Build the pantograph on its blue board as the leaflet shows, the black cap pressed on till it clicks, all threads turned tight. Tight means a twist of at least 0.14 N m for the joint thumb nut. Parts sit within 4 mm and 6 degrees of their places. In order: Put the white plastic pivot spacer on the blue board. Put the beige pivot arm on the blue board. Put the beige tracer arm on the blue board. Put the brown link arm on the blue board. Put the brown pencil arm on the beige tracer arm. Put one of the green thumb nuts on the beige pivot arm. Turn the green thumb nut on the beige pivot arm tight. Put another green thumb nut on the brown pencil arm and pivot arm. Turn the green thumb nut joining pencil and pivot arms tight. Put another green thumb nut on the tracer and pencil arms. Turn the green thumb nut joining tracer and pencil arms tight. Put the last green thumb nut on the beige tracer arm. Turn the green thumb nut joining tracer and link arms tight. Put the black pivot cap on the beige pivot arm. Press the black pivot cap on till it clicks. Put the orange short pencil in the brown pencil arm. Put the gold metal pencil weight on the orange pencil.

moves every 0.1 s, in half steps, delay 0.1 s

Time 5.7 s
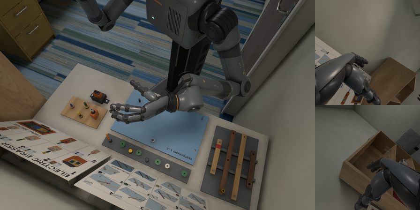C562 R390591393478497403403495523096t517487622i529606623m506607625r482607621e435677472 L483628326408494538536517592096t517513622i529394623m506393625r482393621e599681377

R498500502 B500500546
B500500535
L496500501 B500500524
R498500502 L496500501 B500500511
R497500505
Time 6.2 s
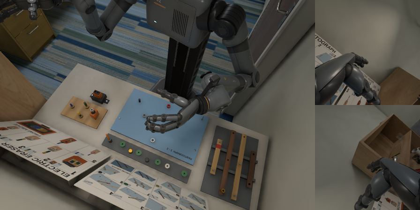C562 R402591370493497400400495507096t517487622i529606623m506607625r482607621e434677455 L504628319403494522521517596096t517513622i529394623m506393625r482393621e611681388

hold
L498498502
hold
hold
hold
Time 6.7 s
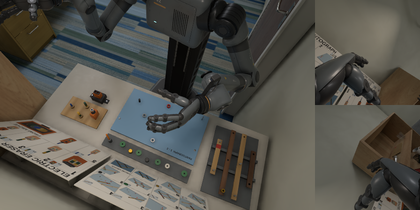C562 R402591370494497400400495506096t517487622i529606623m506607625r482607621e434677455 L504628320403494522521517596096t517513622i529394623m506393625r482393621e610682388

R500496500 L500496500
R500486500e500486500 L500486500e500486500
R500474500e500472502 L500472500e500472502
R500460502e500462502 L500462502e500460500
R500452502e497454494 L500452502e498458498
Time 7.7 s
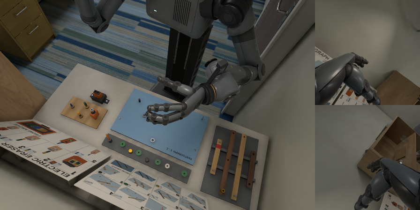C562 R402574370494497400400495506096t517487622i529606623m506607625r482607621e433661454 L504611319403494522521517596096t517513622i529394623m506393625r482393621e610668387

R500460500e500460500 L500460500e500460502
R500460500e500460500 L500460500e500458502
R500458500e500458500 L500458500e500458500
R500458500e500458500 L500458500e500458500
R500458500e500458500 L500458502e500458500
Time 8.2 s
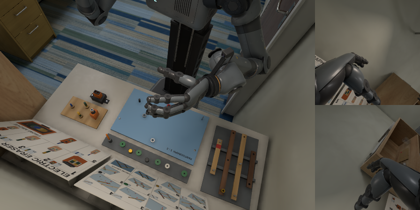C562 R402563370494497400400495506096t517487622i529606623m506607625r482607621e433650454 L504600319403494522521517596096t517513622i529394623m506393625r482393621e610656387

R500460502e502460502 L500460502e500458502
R500464502e505462505 L500464500e503458504
R500474500e508470509 L500474500e505460507
R500488500e505484507 L500488500
hold
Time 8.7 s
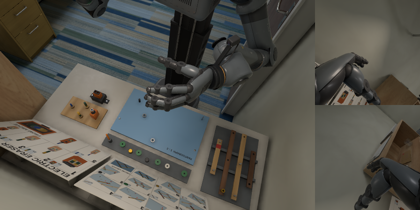C562 R402554370494497400400495506096t517487622i529606623m506607625r482607621e434640455 L504591320403494522521517596096t517513622i529394623m506393625r482393621e610645388

hold
R500498498
hold
hold
hold
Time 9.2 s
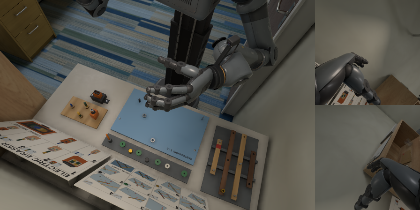C562 R402554370494497400400495506096t517487622i529606623m506607625r482607621e434640455 L504591319403494522521517596096t517513622i529394623m506393625r482393621e611644388

Lr501513502
Lr504545493
Lr505560469
Lr503546451
Lr501520456
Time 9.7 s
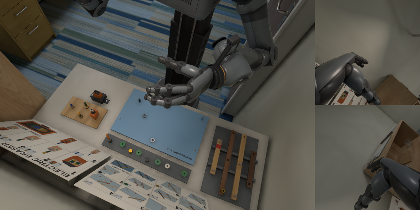C562 R402554370494497400400495506096t517487622i529606623m506607625r482607621e434639455 L504591319403494522521517596096t517513622i529394623m506393625r487450601e611644388

hold
Lr500501491
hold
hold
Rr501487501
Rr503461495
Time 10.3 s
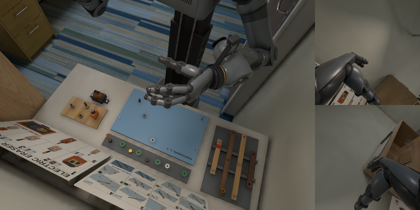C562 R402554370494497400400495506096t517487622i529606623m506607625r482607621e434639455 L504591319403494522521517596096t517513622i529394623m506393625r487460567e610644388

Rr505440469
Rr503451452
Rr501477455
hold
hold
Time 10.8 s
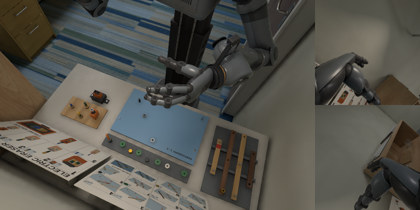C562 R402554370494497400400495506096t517487622i529606623m506607625r487540576e434639455 L504591319403494522521517596096t517513622i529394623m506393625r487460567e610644388

R508526499506494511500t500501500i500499500m500499500r500500497 L506522497494498489500t500499500i500501500m500501500
R516556497514488524500t500506502i499494501m500493500 L513550492486498476500t500494502i499506501m500507500
R522586496522482535500t500512502i499489501m500488500e518528604 L522578488477496461500t500488502i499511501m500512500
R530604495528476544500t500514501i499486501m500488500e515518625 L528598483471496450500t500486501i499514501m500512500
R534618494531472549500t500511500i499488500m500488500e515504633 L528610483468496443500t500489500i499512500m500512500
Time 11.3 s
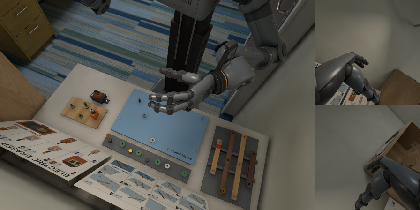C562 R405566370501506400402479497089t517493624i528599625m506600625r487540567e436644468 L507601318403513520522523595089t517507624i528401625m506400625r487460567e618639389

R533626492531472551500t500509499i499489500m500488500e508484629 L525616481467494441500t500491499i499511500m500512500
R535628490531472551500t500511500i499489500m500488500 L525620481466494441500t500489500i499511500m500512500
R535628490533470551500t500513500i499488500m500488500 L525620481466494441500t500487500i499512500m500512500
R537628490533470551500t500512500i499489500m500488500 L525618481466494441500t500488500i499511500m500512500
R537628490533472551500t500510500i500495500m500489500 L523618482467494441500t500490500i500505500m500510500
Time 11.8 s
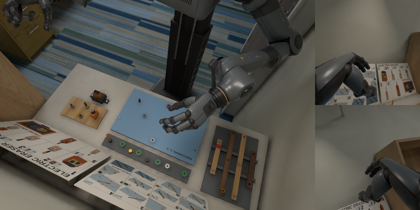C562 R415600368516539409427443463051t517512624i526579625m506581625r487540567e437639499 L515635312424565503534536587051t517488624i526421625m506419625r487460567e626632390

R537628490533472553500t500508500i499495500m500495500 L523618482468494443500t500492500i499505500m500505500
R536630488533470553500t500502500m500497500 L521616482468494445500t500498500m500503500
R538630487533470551500t500499500i500499500m500499500 L518602487471496450500t500501500i500501500m500501500
R538630487533472551500t500504499i500496499m500496499r500500499 L514586489474496458500t500495499i500504499m500504499r500500499
R539628489533472551500t500502500i500499500m500499500r500499500e458466469 L510568490480498467500t500498500i500501500m500501500r500500501
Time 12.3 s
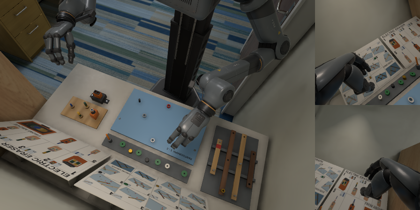C562 R425636366510571430473434430033t517521624i526571625m506570625r487540567e429627506 L523667307467591476550538578033t517479624i526429625m506429625r487460567e619640394

R537624492531472549500t500504499i500497499m500498499r500500499e458470458 L507550493486498476500t500496499i500503499m500502499r500500499
R533608492528476544500t500499500i500501500m500502500r500500501 L505526495t500501500i500499500m500499500r500500501
R527590491523480537500t500499500 L502508500497500496500
R523572494519484529500
R520556497514488522500
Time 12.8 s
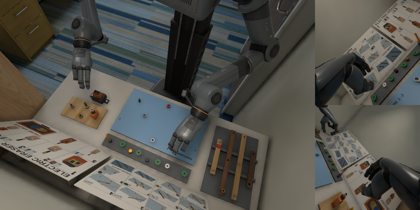C562 R433668365489587451516453413029t517524623i526569624m506570624r487540567e421622495 L525678305485593466556537574029t517476623i526431624m506431624r487460567e614645397

R510530498508494513500
hold
R500500500
hold
L500502498502500500500t500498500i500502500m500502500
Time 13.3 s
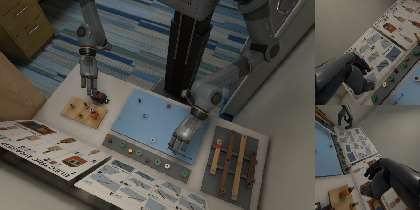C562 R436676364482588457525461411030t517523623i526570624m506570624r487540567e419622491 L525678305485593466556537574029t517476623i526430624m506431624r487460567e614645397

L494510487510498496500t500497500i500501500m500501500r500500499
L487522474521498490500t501486497i500506499m500506498r500500497
L478546455534500484500t500499500i500501500m500501500r500500499
L474570444541500481500t501490498i500505499m500505499r500500499
L477576449536498484500t499505502i500499501m500498502r500500502
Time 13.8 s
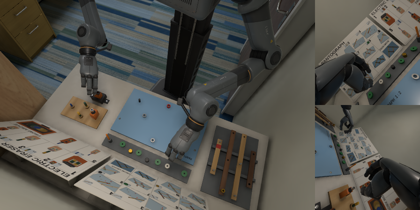C562 R436675364482588456525461411030t517523623i526570624m506570624r487540567e419622491 L522686298493598484558517580019t517469622i525434624m506434623r487460565e611643385

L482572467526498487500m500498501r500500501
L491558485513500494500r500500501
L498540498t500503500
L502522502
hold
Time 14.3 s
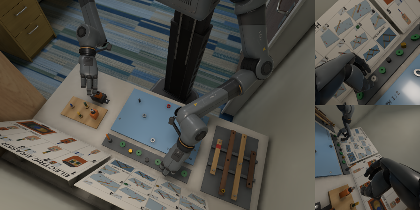C562 R436676364482588457525461411030t517523623i526570624m506570624r487540567e419622491 L519702293501600500558499582023t517473624i525433625m506433624r487460567e599643372

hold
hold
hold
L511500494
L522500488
